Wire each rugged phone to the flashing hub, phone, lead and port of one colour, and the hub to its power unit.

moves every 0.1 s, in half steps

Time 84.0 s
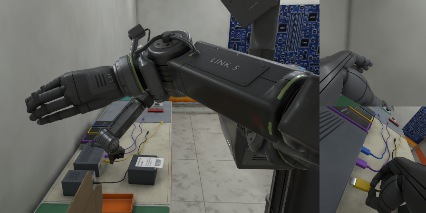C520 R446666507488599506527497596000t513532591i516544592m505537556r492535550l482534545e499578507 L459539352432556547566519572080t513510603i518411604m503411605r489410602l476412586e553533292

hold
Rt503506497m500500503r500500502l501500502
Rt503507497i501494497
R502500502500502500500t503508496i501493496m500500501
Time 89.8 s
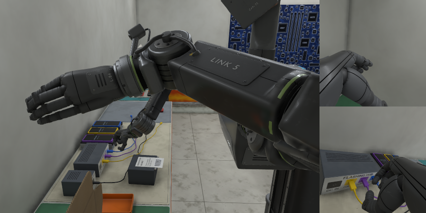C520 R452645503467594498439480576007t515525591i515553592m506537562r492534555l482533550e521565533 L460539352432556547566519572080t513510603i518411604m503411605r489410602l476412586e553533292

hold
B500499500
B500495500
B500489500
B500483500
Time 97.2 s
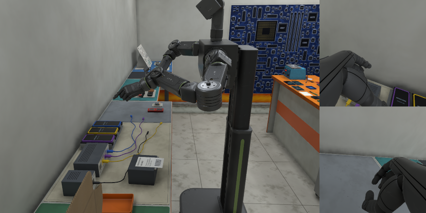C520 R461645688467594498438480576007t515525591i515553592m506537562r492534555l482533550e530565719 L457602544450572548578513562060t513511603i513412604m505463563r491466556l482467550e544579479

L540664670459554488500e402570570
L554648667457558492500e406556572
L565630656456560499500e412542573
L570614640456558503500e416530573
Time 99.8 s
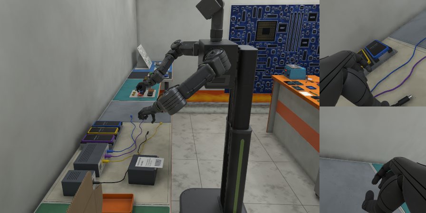C520 R462639691463593504435471570007t515525591i515553592m506537562r492534555l482533550e535565722 L479651592484596523597520485040t513497600i513427597m505463563r491466556l482467550e514591505

R518430537537476514500 L499578490484498469500t500489491i500510494
R518438537537476514500e568502528 L500572492486500473500t501489495i501510496
R516446535535478514500e566502526 L500560492489500477500t501490498i501509499
R516456531531480512500e555502519 L502540496t502489499i501505500
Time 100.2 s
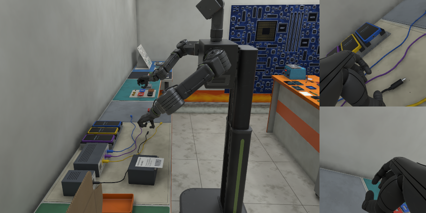C520 R464629698456588516429455554007t515525591i515553592m506537562r492534555l482533550e546565727 L479663590499599515599504484021t514484591i514438591m505463563r491466556l482467550e512593509

R513468523525484511500 L502520496t501492500i501505500
R509478514 Li500505500
Lt499501499i501507498m500500499r500500499l501500499
Lt499505500i500502500m500501500r501500500l501500500
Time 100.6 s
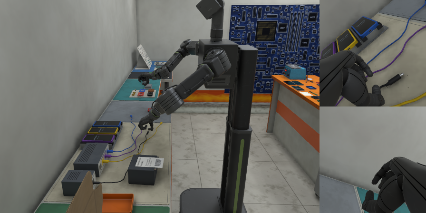C520 R466625701451584522428446544007t515525591i515553592m506537562r492534555l482533550e551565729 L479665590502599514599500484010t515477590i514445591m505463562r491466556l482467550e511593510

Lt500499500
Lt501494498i501506498m500500499r500500499l500500499
Lt502482493i503516492m500500498r500500497l500500498
Lt500499500i500499500m500499500r499500500l500499500
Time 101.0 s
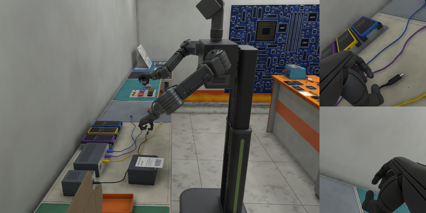C520 R466625701450584522428446544007t515525591i515553592m506537562r492534555l482533550e552565729 L479665590502599514599500484002t515472588i516451589m505464561r492466554l482467549e511593510

Li499494503m500500501r500500501l500500501
hold
R502498496 Li499496502
hold
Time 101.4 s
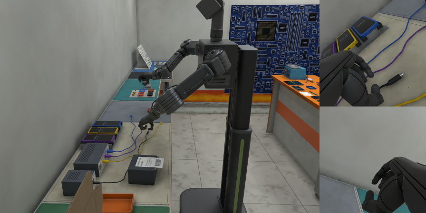C520 R466625701450584522428446544007t515525591i515553592m506537562r492534555l482533550e552565729 L479665590502599514599500484008t514475590i515446592m505464562r492466555l482467550e511593510

hold
hold
hold
L502516508494500500500
L505530518488498503500
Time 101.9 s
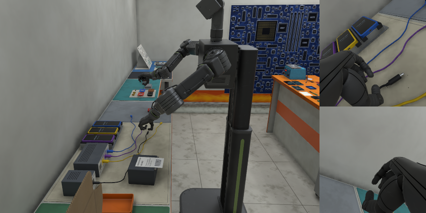C520 R466625701450584522428446544007t515525591i515553592m506537562r492534555l482533550e551565729 L479666590502599513599500484008t514476590i515446592m505464562r492466555l482467550e511593510

L505544520488498503500
L505544518490500503500e490526541
L505538510494500500500
L502528504
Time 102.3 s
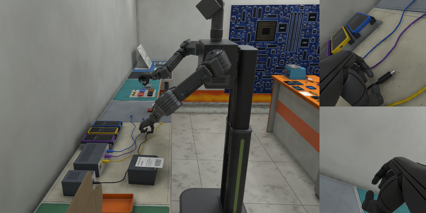C520 R466625701450584522428446544007t515525591i515553592m506537562r492534555l482533550e551565729 L480672593501600508599500485008t514476590i515446592m505464562r492466555l482467550e510597516

L502518500
hold
hold
hold
Lt500498500i500503500
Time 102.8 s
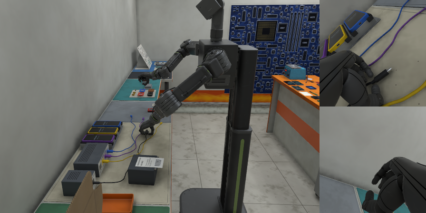C520 R466625701450584522428446544007t515525591i515553592m506537562r492534555l482533550e551565729 L480675593501600507599500485008t514476590i515446591m505464562r492466555l482467550e510599518

Lt500495500i500505500
hold
Li500505500
Li500505500
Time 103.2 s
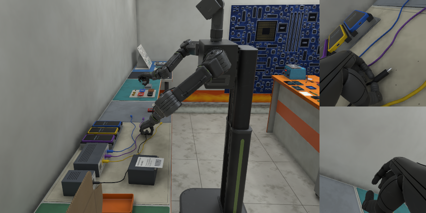C520 R466625701450584522428446544007t515525591i515553592m506537562r492534555l482533550e551565729 L480675593501600507599500485001t514471590i515451591m505464562r492466555l482467550e510599517

hold
Lt500498500i500505500
Lt500497500i500505500
Lt500496500
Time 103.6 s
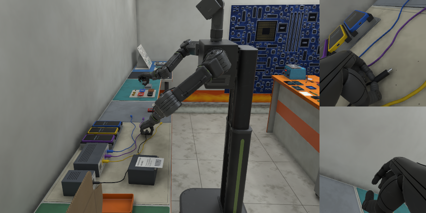C520 R466625701450584522428446544007t515525591i515553592m506537562r492534555l482533550e551565729 L480675593501600507599500485000t514470591i516454592m505464562r492466555l482467550e510598517

Lt500499499i500501499
Lt501494497i501506497m500500498r500500498l500500498
Lt502491495i502509495m500500497l501500498
L502498498t502490495i502510495r500500497
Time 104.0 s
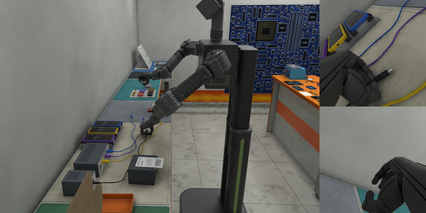C520 R466625701450584522428446544007t515525591i515553592m506537562r492534555l482533550e551565729 L480675593501600507599500485000t515469590i516456591m505464560r492466554l482467548e510599517

L502488498m500500497l501499498
L502474498m500500497r500500498
L500452494500494502500r500500498l500500498
L499432490502486502500m500500497r500500498l500500498e493472484
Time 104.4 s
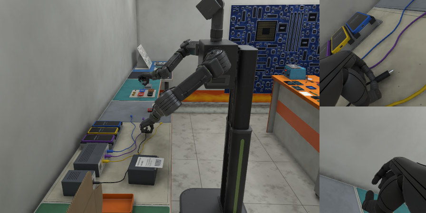C520 R466625701450584522428446544007t515525591i515553592m506537562r492534555l482533550e551565729 L480671592501600507599500486000t515469590i516456591m506464557r492466551l482467546e510597517

L495412478504478502500e494462472
L492402464508472502500m500500497r500500498l500500498e502458460
L487414445518470501500e520460437
L482434429530470500500e541466417
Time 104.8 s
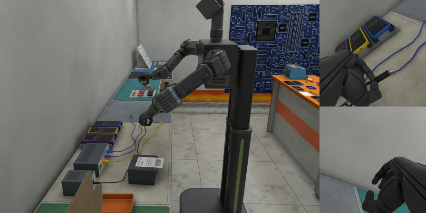C520 R466625701450584522428446544007t515525591i515553592m506537562r492534555l482533550e551565729 L478657587499599513600501500000t515469590i516456592m506464554r492466549l482467544e510592511

L479456413538470502500m500499499r500499498l500499499e561470406
L476470405540470504500
L474478399540470506500
L474482395541468508500
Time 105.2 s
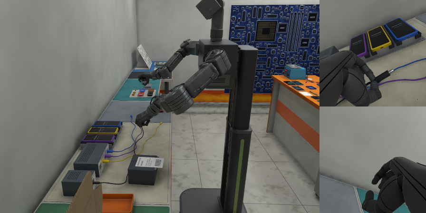C520 R466624701450584522428446544007t515525591i515553592m506537562r492534555l482533550e551565729 L474652574494594533599501516000t515469590i516456591m506463553r492465548l482466543e520587496

L472484391539466510500
L471486385537464510500
R502498500 L469486376531462510500r499499499l500499499e575468444
L466488368525458511500e567466452
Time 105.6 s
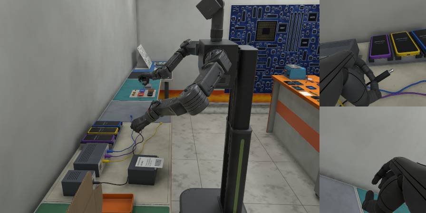C520 R466624701450584522428446544007t515525591i515553592m506537562r492534555l482533550e551565729 L469650557481586548594501535000t515469590i516456591m506463553r492465547l482465543e533584485

L462488362517456509500e556468463
L462488360510454505500e544468471
L460488360500454500500
L460486362492454494500
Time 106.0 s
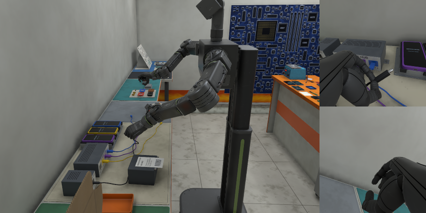C520 R466624701450584522428446544007t515525591i515553592m506537562r492534555l482533550e551565729 L462648535468583546582501557000t515469590i516456591m506463553r491464547l482465543e541578480

L460488368485456487500
L463490376481458481500
L463494388477460477500
L466500396474462473500
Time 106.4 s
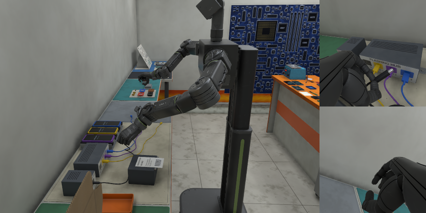C520 R466624700450584522428446544007t515525591i515553592m506537562r492534555l482533550e551565729 L456647516468590530568500573000t515469590i516456592m506463553r491464547l482465543e542575479

L466512402474466469500
L468526406474468467500
L469542414476470465500e440516534
L473554421478470467500
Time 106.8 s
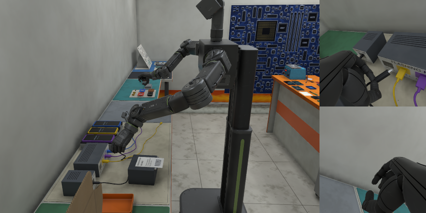C520 R466624700450584522428446544007t515525591i515553592m506537562r492534555l482533550e551565729 L451651501480597514554499584000t515469590i516456592m506463553r491464547l482465543e536577482

L476564431484470475500
L480570439489472485500
L485566453496476492500
L492556464498482498500
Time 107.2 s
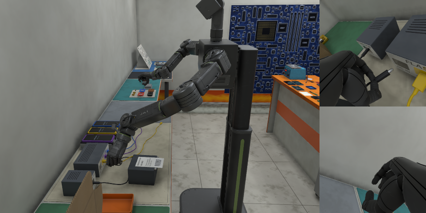C520 R466624701450584522428446544007t515525591i515553592m506537562r492534555l482533550e551565729 L448662491488599507542499591000t515469590i516456592m506463553r491464547l482465543e528581488

L497536480498488500500
L499518490
hold
hold
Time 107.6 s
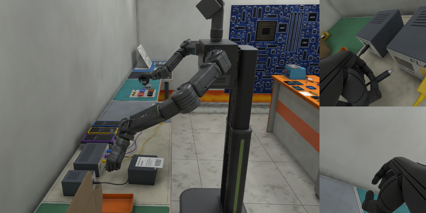C520 R466624701450584522428446544007t515525591i515553592m506537562r492534555l482533550e551565729 L448665489487599505538500593000t515468590i516456592m506463553r491464547l482465543e526584490

hold
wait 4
L500500502
hold
hold
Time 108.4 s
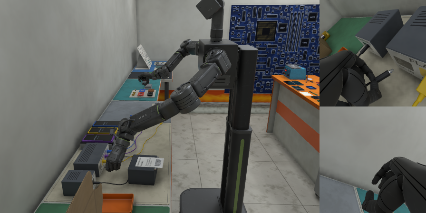C520 R466624701450584522428446544007t515525591i515553592m506537562r492534555l482533550e551565729 L447665489487599505538500592000t515468590i516456592m506463553r491464547l482465543e526584490

L502498500
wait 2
L500498506500488500500
L499500512500476500500
L495500518500466500500
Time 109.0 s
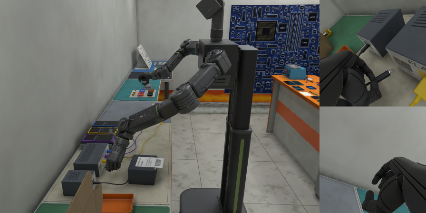C520 R466624700450584522428446544007t515525591i515553592m506537562r492534555l482533550e551565729 L447665490487599505532500595000t515468590i516456592m506463553r491464547l482465543e525585491

L495500518500462500500
L495500520500460500500
L495500518500460500500e464510536
L497500516500464498500
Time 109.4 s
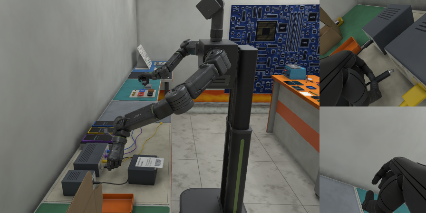C520 R466624701450584522428446544007t515525591i515553592m506537562r492534555l482533550e551565729 L446666493486599502511500599000t515468590i516456592m506463553r491464547l482465543e520587496

L497498514500470498500
L499498510500480498500
L500498506500488500500
hold
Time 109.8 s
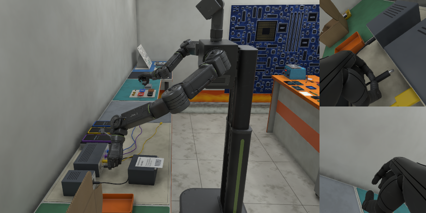C520 R466624701450584522428446544007t515525591i515553592m506537562r492534555l482533550e552565729 L445666495487599501500499600000t515468590i516456592m506463553r491464547l482465543e517588499

hold
hold
L498500500498496500500
L496500502498492500500
L492500502498490500500
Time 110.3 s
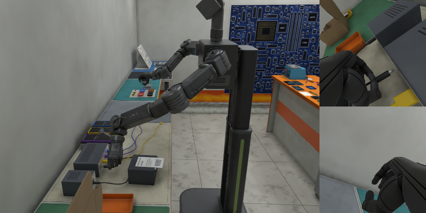C520 R466624701450584522428446544007t515525591i515553592m506537562r492534555l482533550e552565729 L445666495487599500498500600000t515468590i516456592m506463553r491464547l482465543e516588500

L492498502
L492498500
L494498500
L492498500
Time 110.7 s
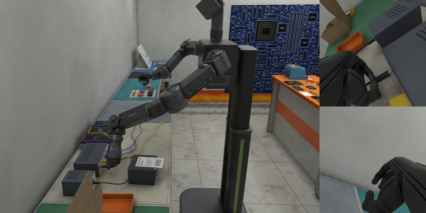C520 R466624701450584522428446544007t515525591i515553592m506537562r492534555l482533550e552565729 L444666495487599499495501600000t515468590i516456592m506463553r491464547l482465543e515589502

L492498500
L492500500
hold
hold
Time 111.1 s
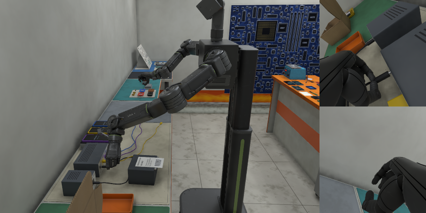C520 R466624701450584522428446544007t515525591i515553592m506537562r492534555l482533550e551565729 L443666495487599499495501600000t514468590i516456592m506463553r491464547l482465543e514589503

hold
hold
Lt503485491i503514490r500500501l500500501
L496498502t504477484i505520483m500500501
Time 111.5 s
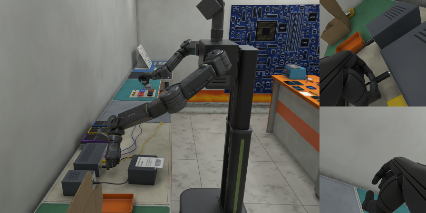C520 R466624701450584522428446544007t515525591i515553592m506537562r492534555l482533550e551565729 L443666495487599499495501600000t514468590i516456592m506463553r491464547l481465543e514589504

L492498502t505476482i506522481
L490498503i506522480m500499500r500499500
L486498503r500499499l501500499
L484496505
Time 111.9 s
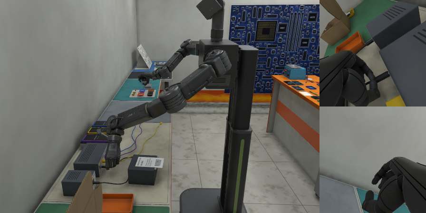C520 R466624700450584522428446544007t515525591i515553592m506537562r492534555l482533550e551565729 L443666495487599499495501600000t514467590i516456592m506462553r491464548l481465543e513589504

L482498505t505477481
L480498507
L478498507
L480498507
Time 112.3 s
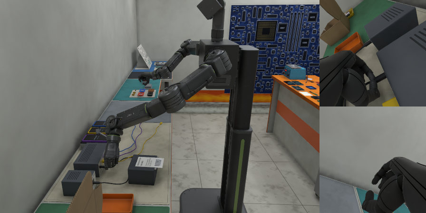C520 R466624700450584522428446544007t515525591i515553592m506537562r492534555l482533550e551565729 L441666495487599499494501600000t513466590i516456592m506462553r491464547l482465543e512590506

hold
hold
hold
hold
L494498502t506477481i506523479
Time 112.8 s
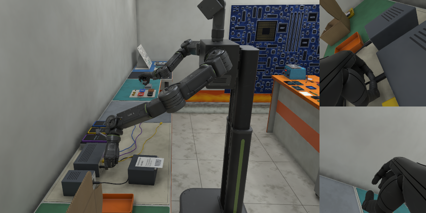C520 R466624700450584522428446544007t515525591i515553592m506537562r492534555l482533550e551565729 L441666495487599498494501600000t513466590i516455592m506462553r491464547l482465543e512590507

L504498500500500500500t504483487i504517486m500500501r500500501l500501501
L506500498t502496496i501504496m500501505r500501502l500502505
Lt501507500i499493500m500502507r500502507l500501505
Lt501509500i499491500m500501504r500501504l501501506
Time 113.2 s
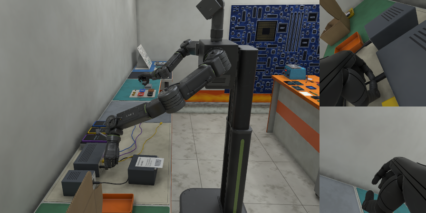C520 R466625701450584522428446544007t515525591i515553592m506537562r492534555l482533550e551565729 L441666495487599498494501600000t514468589i516454591m506463557r491465550l482467546e513590505

L504496500t501509501i499490500m500500502
L510484499500506500500i499495500m500500502r500500502
L514470499500512502500t500501500i500499500m500500504e512472469
L518462501498522504500e519460457
